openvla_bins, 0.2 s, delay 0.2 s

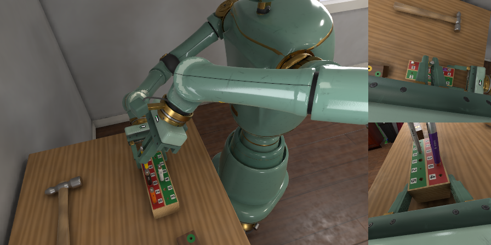R -99 117 725, 31 88 -36, -95 25 -21, 70. L -90 74 531, -53 72 45, -32 -66 68, 7. Camera 620, -4 -71 -70

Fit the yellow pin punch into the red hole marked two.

128 128 128 128 128 128 139 129 142 141 128 128 128 1
